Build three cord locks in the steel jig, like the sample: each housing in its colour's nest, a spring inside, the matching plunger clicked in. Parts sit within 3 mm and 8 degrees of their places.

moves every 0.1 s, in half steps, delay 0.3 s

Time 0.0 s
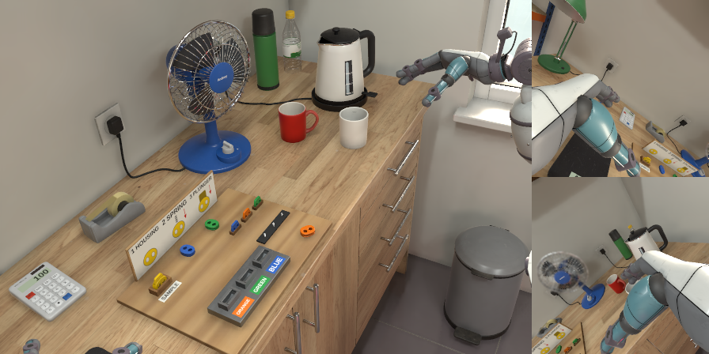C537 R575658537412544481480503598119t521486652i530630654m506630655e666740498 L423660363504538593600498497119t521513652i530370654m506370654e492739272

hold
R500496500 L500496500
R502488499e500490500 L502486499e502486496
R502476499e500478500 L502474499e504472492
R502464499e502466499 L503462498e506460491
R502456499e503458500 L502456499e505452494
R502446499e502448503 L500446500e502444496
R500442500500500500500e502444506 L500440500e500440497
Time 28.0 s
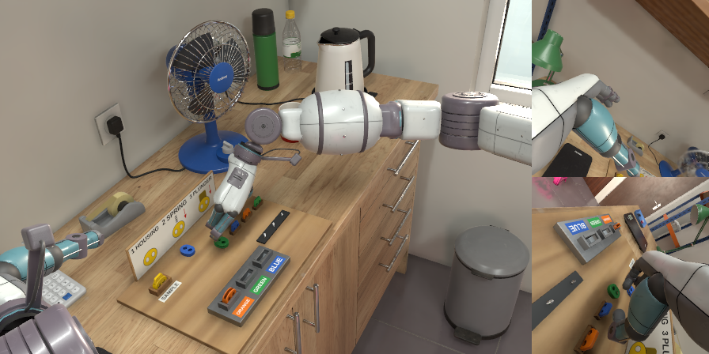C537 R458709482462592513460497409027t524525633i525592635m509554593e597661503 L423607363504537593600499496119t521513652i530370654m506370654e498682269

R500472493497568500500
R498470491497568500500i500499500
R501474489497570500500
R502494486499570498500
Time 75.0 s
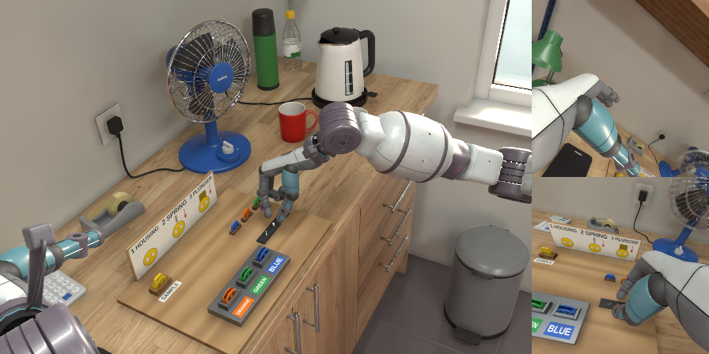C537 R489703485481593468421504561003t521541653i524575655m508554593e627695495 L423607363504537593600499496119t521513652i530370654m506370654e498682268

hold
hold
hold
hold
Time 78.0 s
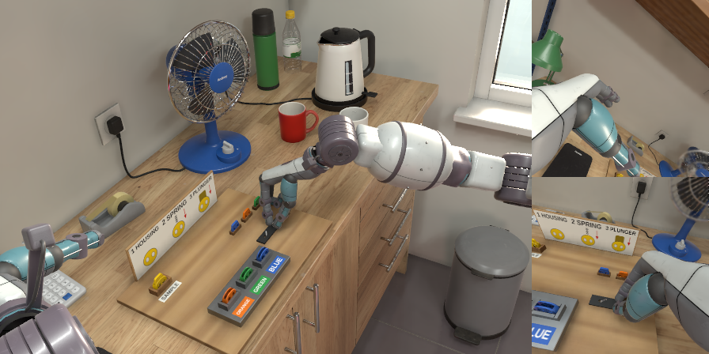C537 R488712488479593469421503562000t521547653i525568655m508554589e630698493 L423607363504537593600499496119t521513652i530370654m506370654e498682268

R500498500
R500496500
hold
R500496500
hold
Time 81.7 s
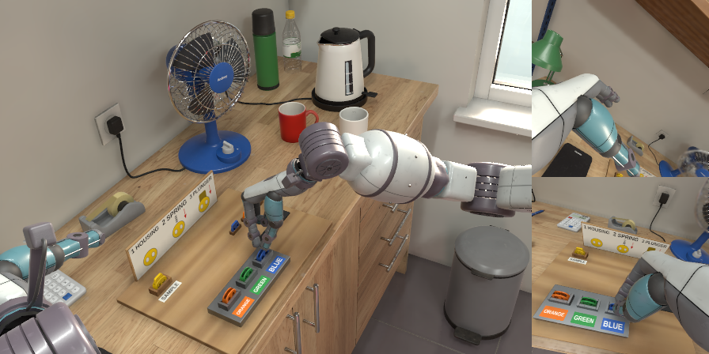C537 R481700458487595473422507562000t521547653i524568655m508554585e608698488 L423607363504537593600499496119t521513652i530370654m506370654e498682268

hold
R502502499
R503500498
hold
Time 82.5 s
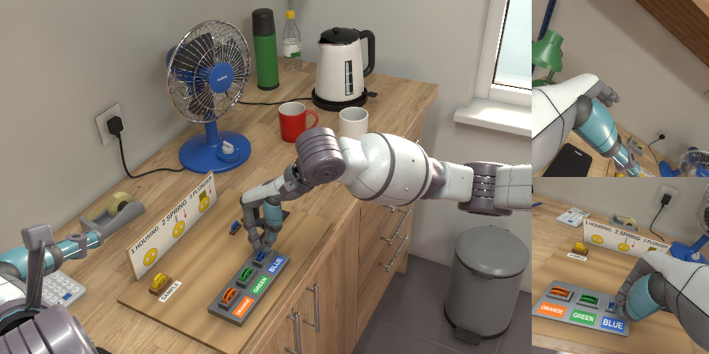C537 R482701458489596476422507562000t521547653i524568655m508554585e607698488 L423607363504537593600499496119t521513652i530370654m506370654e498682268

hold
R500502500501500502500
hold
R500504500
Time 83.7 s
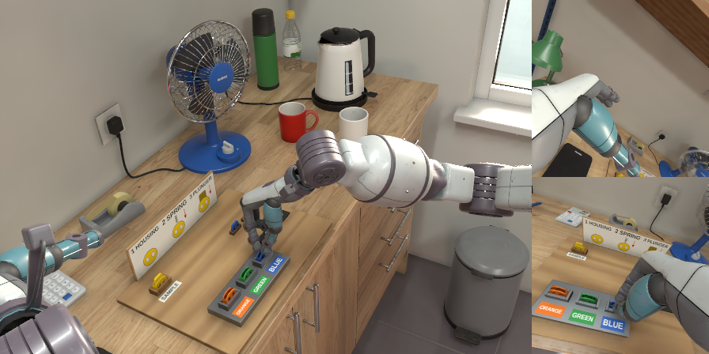C537 R481703458489596476422506562000t521547653i524568655m508554585e608699487 L423607363504537593600499496119t521513652i530370654m506370654e498682268

hold
hold
hold
hold
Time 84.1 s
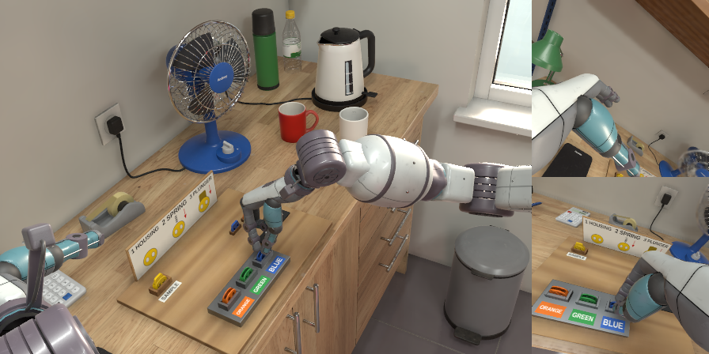C537 R482703458489596476422506562000t521547653i524568655m508554585e608699487 L423607363504537593600499496119t521513652i530370654m506370654e498682268

Rt501503500
Rt500501500i500498500
Rt500500499i500501500
Rt500500499
Rt500499500
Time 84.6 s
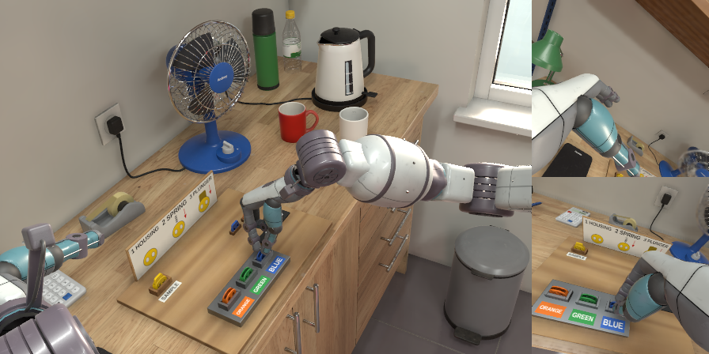C537 R482703458489596476422506562000t521547654i524568655m508554585e608699487 L423607363504537593600499496119t521513652i530370654m506370654e498682268

Rt500499500i500501500
Rt500498500i500502500
Rt500495500i499507500m500500501
Ri499506499m500500504
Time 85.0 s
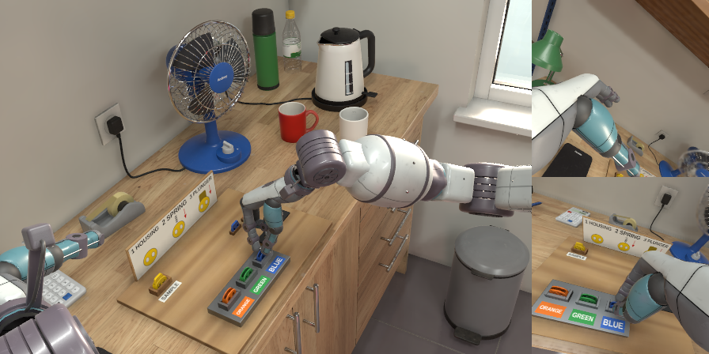C537 R481703458489596476422506562000t521546653i524570656m508554585e608699487 L423607363504537593600499496119t521513652i530370654m506370654e498682268

Rt500497500i499504499m500500503
Ri500501500m500500503
Rm500500503
hold
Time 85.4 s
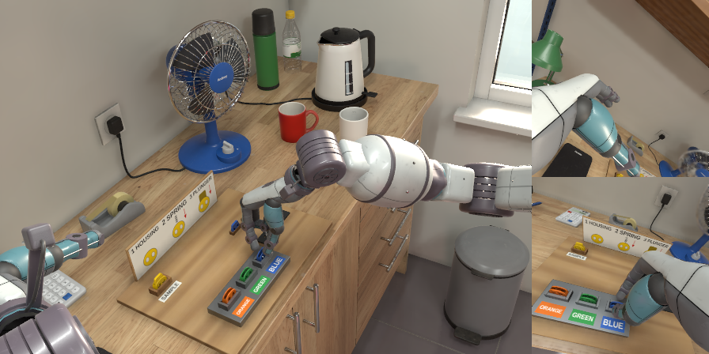C537 R482703458489596476422506562003t521541653i524575655m508554588e608699487 L423607363504537593600499496119t521513652i530370654m506370654e498682268

R500496500m500500503
R500490500m500500502
R500482500
R500478500m500500501
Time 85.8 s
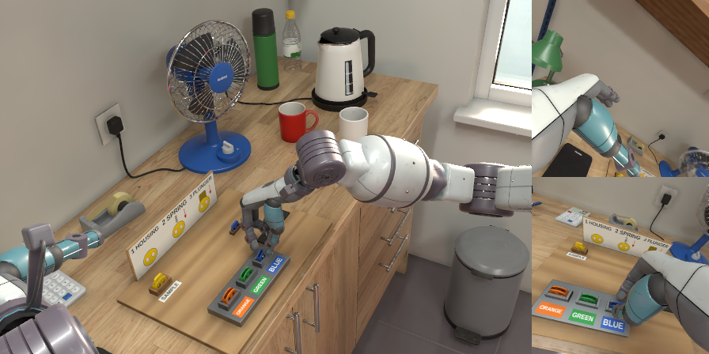C537 R482703458489596476422506562003t521541653i524575655m508554591e608699487 L423607363504537593600499496119t521513652i530370654m506370654e498682268

R502478506
R506482518
R512488536498500501500
R518494549498500504500
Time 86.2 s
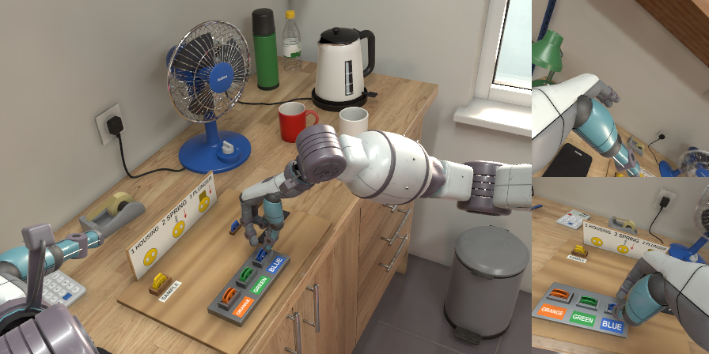C537 R481699458488596476422506562003t521541653i524575655m508554593e607698488 L423607363504537593600499496119t521513652i530370654m506370654e498682268

R524502565496500505500
R528508579496500505500
R532514591495500506500
R534518597495500506500
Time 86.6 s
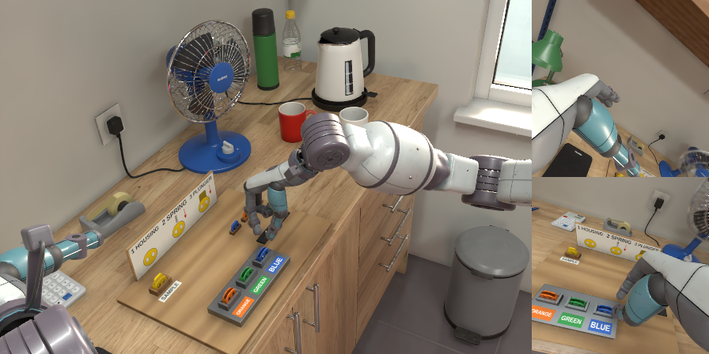C537 R484697465487596475422505562003t521541653i524575655m508554593e610696490 L423608363504537593600499496119t521513652i530370654m506370654e498682268

R533522596495502506500e575484523
R531524590495502506500
R527526575496500505500
R521528560498500504500
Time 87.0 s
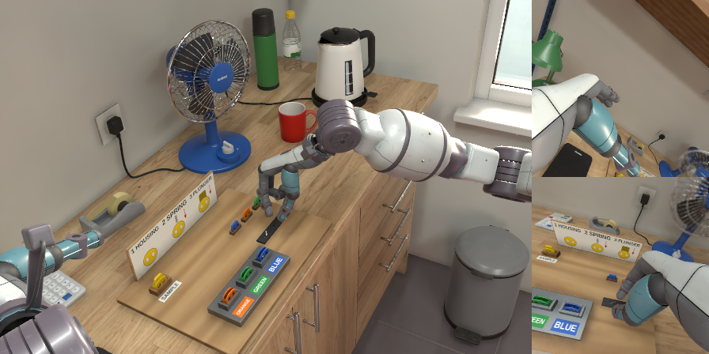C537 R490700483483595472421504561003t521541653i524575655m508554593e624694495 L423607363504537593600499496119t521513652i530370654m506370654e498682268

R512526539498500504500
R506528521
R502520506
hold
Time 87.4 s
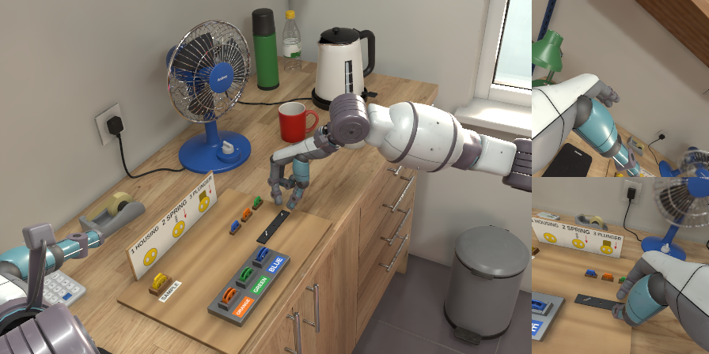C537 R495705497480593470421503562003t521541653i524575655m508554593e635692498 L423607363504537593600499496119t521513652i530370654m506370654e499682268

hold
R495502496
R490506493
R486508491
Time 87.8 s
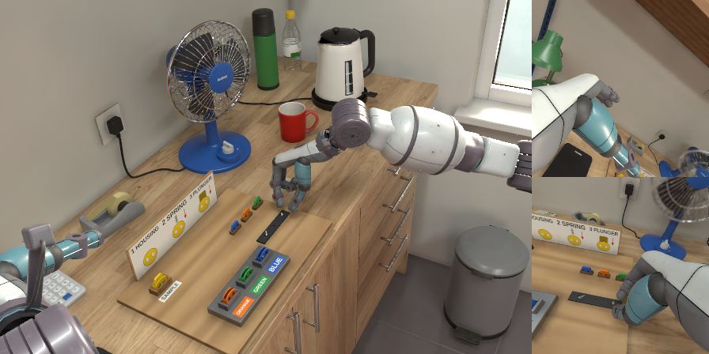C537 R496708498479593469421503562003t521541653i524575655m508554593e638693497 L423607363504537593600499496119t521513652i530370654m506370654e498682268

R487508493
R492510496
R498512497
R502510499
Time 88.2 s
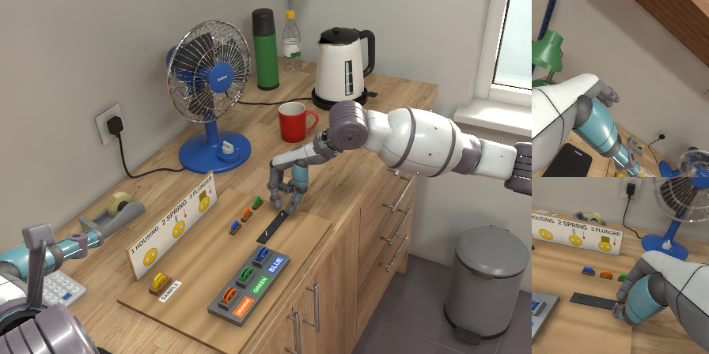C537 R494709497479593469421503562003t521541653i524575655m508554593e636694496 L423607363504537593600499496119t521513652i530370654m506370654e498682268

R500508500
R500506500
R500506500
R500504500
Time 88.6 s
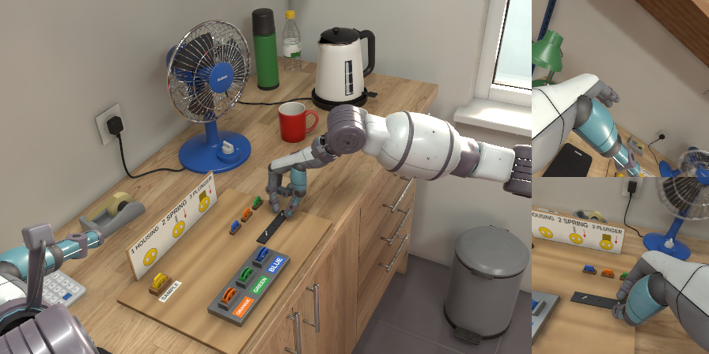C537 R493711497479593469421503562003t521541653i524575655m508554593e636695496 L423607363504537593600499496119t521513652i530370654m506370654e498682268

hold
Rt500501500i500498500
Rt500504500i500494500
hold
Rt500504500i501494500
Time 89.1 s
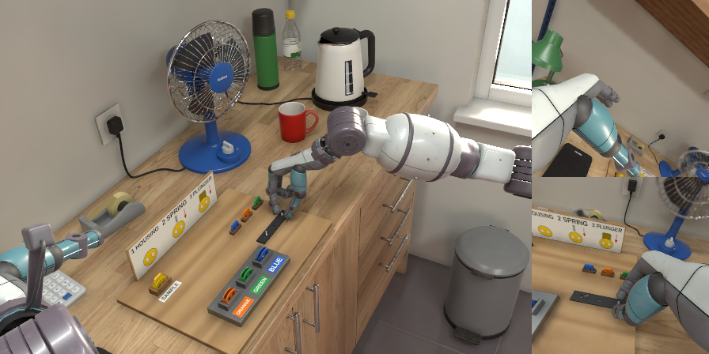C537 R493712497479593469421503562003t521541653i524575655m508554593e636695495 L423607363504537593600499496119t521513652i530370654m506370654e498682268

Rt500504500i501493499
Rt500504500
Rt500499500i500498499
Rt500502499i501495498m500500498
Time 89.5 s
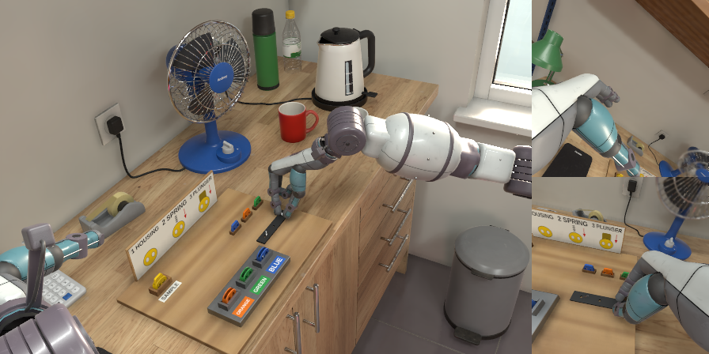C537 R493712497479593469421503562000t521545653i524569656m508554593e636695495 L423607363504537593600499496119t521513652i530370654m506370654e498682268

Rm500500496
hold
Rm500500496
Rm500500496
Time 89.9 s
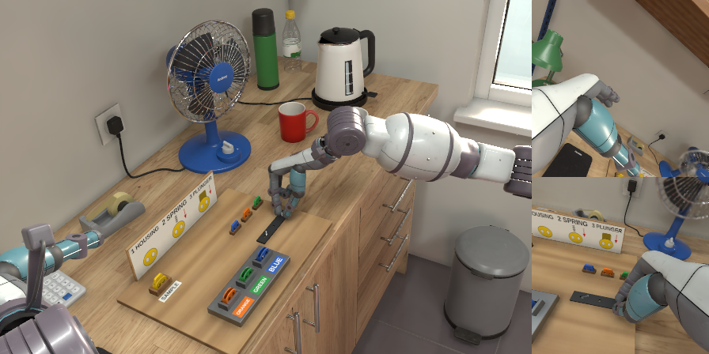C537 R493712497479593469421503562000t521546653i525568655m508554591e636695495 L423608363504537593600499496119t521513652i530370654m506370654e498682268

hold
R500498497m500500498
R502496499
R502494499m500500499
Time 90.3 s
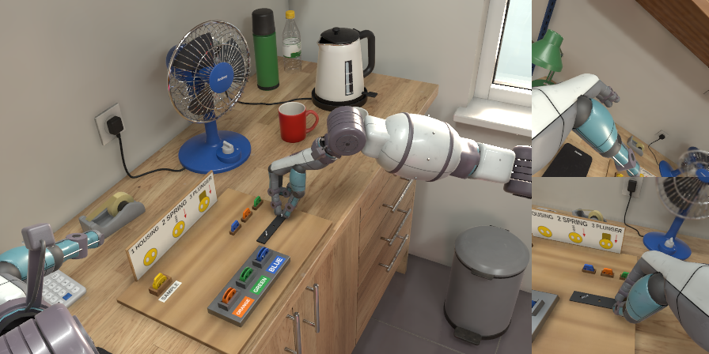C537 R493712497479593469421503562000t521547653i525568655m508554587e636695495 L423607363504537593600499496119t521513652i530370654m506370654e498682268

R500494500
hold
hold
Rt501503499
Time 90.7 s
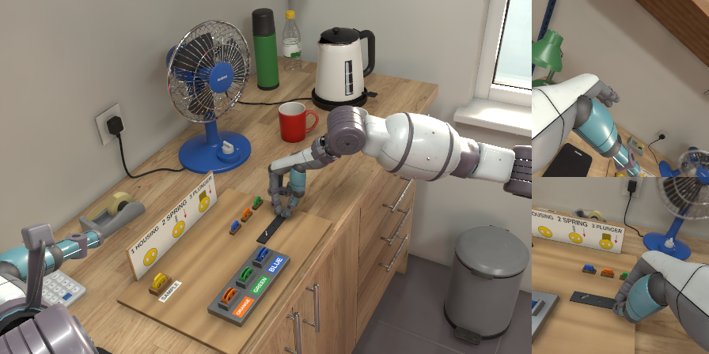C537 R493711497479593469421503562000t521547653i525569655m509554585e636695496 L423608363504537593600499496119t521513652i530370654m506370654e498682268

R500500500
R500498500
R499486496
R497474490
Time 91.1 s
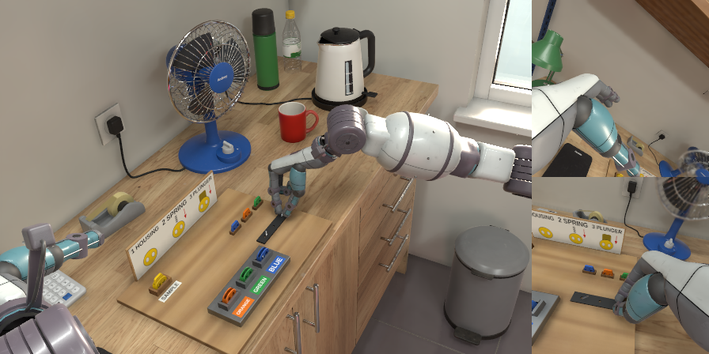C537 R493711497479593469421503562000t521546653i525567655m509554585e636695496 L423607363504537593600499496119t521513652i530370654m506370654e498682268

R491466472
R483468452499502498500
R473468432
R468468419498500497500
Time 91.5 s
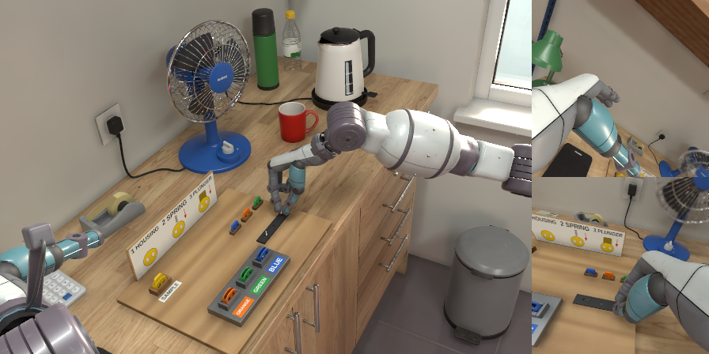C537 R493708496479593469421503562000t521546653i525567655m509554585e635694496 L423607363504537593600499496119t521513652i530370654m506370654e498682268

R463472405
R462472398499498496500
R461478394
R462478395499500498500
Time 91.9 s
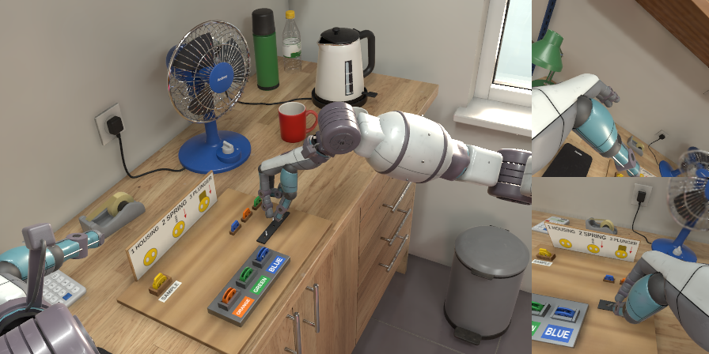C537 R487701482480593468422504562000t521546653i525567655m509554585e627696494 L423607363504537593600499496119t521513652i530370654m506370654e498682268

R465486401498500497500e428510469
R466490410e434508470
R470496422e445508471
R477504437499500498500
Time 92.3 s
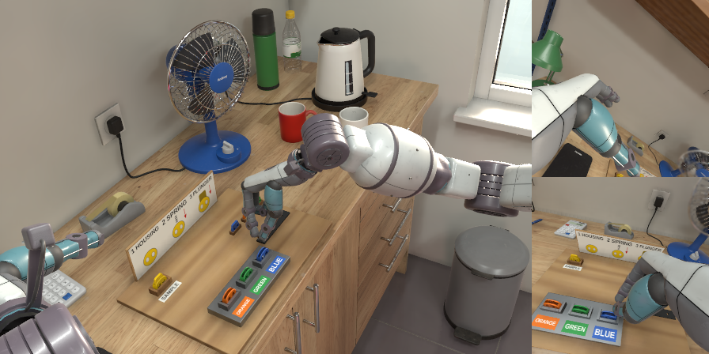C537 R479697459482593468422507562000t521546653i525567655m509554585e608699487 L423608363504537593600499496119t521513652i530370654m506370654e498682268

R486514458
R491520479
hold
R500506497
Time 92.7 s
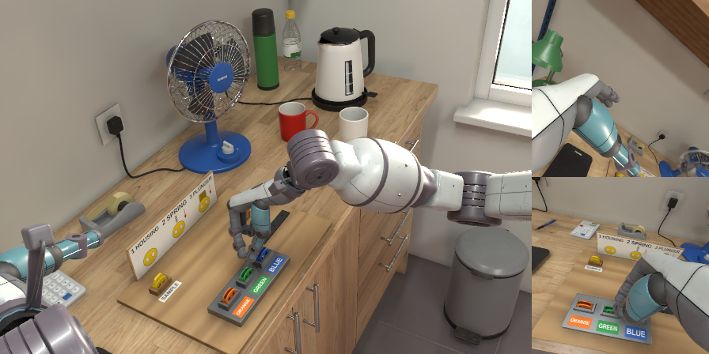C537 R474697446484593467422508562000t521546653i525567655m509554585e600701483 L423607363504537593600499496119t521513652i530370654m506370654e498682268

hold
hold
hold
R500504503
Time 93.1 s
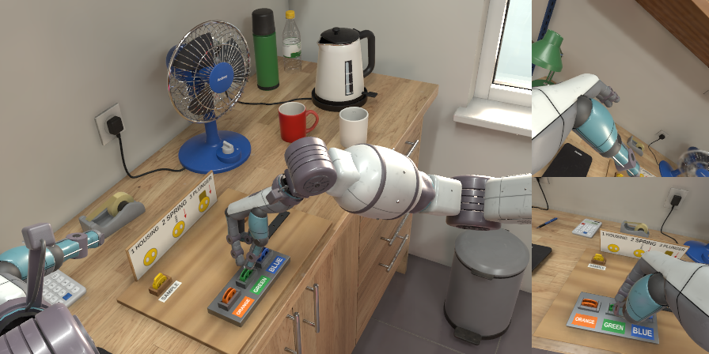C537 R474699444484593467422508562000t521546653i525567655m509554585e599702481 L423607363504537593600499496119t521513652i530370654m506370654e498682268

R498508504
R500510503
R500508500i500497499
hold
R499504498
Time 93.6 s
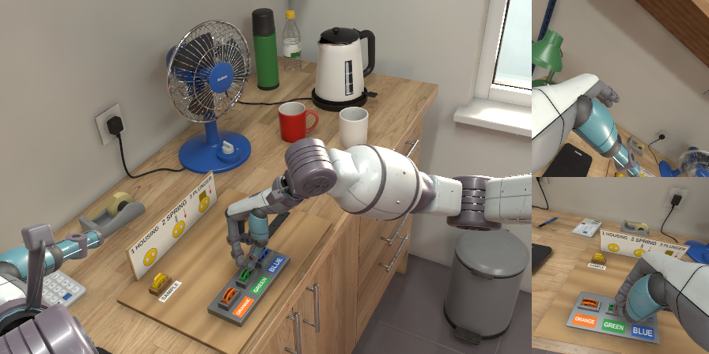C537 R473700445484593467422508562000t521546653i525567655m509554585e600702481 L423607363504537593600499496119t521513652i530370654m506370654e498682268

hold
R502502499
R504500499
hold
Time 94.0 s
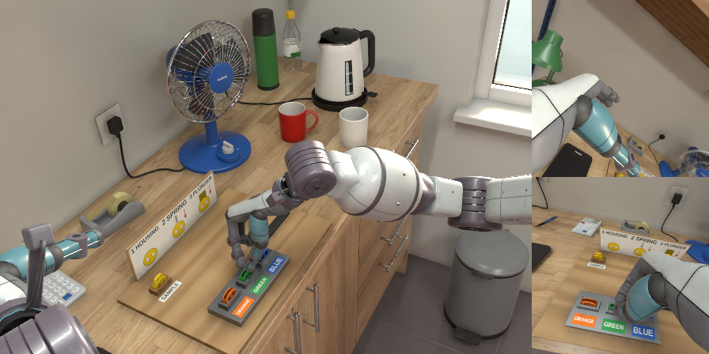C537 R473701445483593467422508562000t521546653i525567655m509554585e600703481 L423607363504537593600499496119t521513652i530370654m506370654e498682268

hold
R500500500
hold
hold
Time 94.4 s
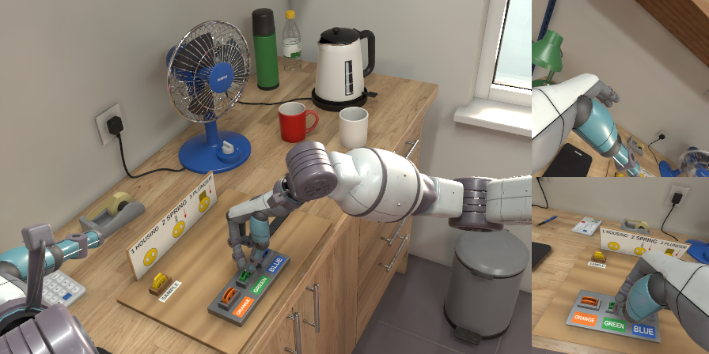C537 R474701444484593467422508562000t521546653i525567655m509554585e600703481 L423607363504537593600499496119t521513652i530370654m506370654e498682268

R500502500
R500502500500498500500
hold
R500502500
hold
R500504500
R498504501
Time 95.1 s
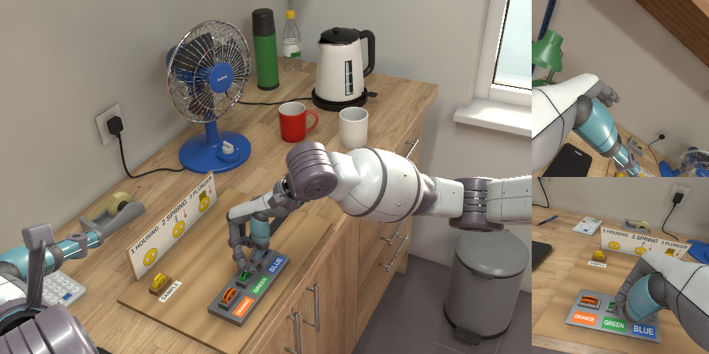C537 R474702444484593467421508561000t521546653i525567655m509554585e601703481 L423607363504537593600499496119t521513652i530370654m506370654e498682268

R498506501
hold
hold
hold
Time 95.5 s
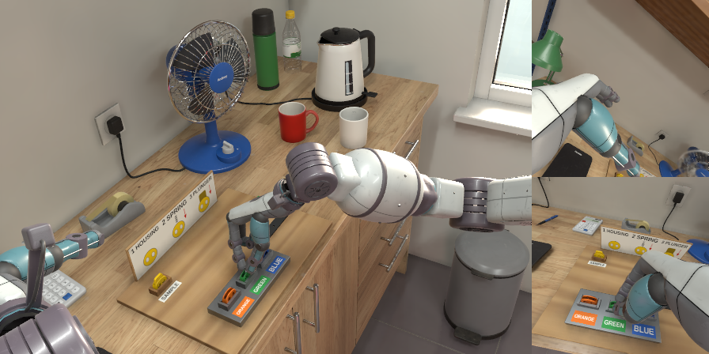C537 R474702444484593467421508561000t521546653i525567655m509554585e601703481 L423607363504537593600499496119t521513652i530370654m506370654e498682268

hold
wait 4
Rt501504499i500498500
Rt500502500i500499500
Rt500499500i500500499
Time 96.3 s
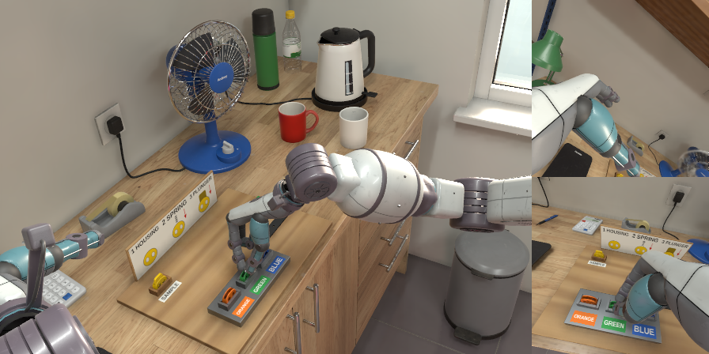C537 R474703445484593467421508561000t521546653i525567655m509554585e601703481 L423607363504537593600499496119t521513652i530370654m506370654e498682268

Ri500501500
Rt500497500i500502500
Rt500498500i500503500
Rt500498500
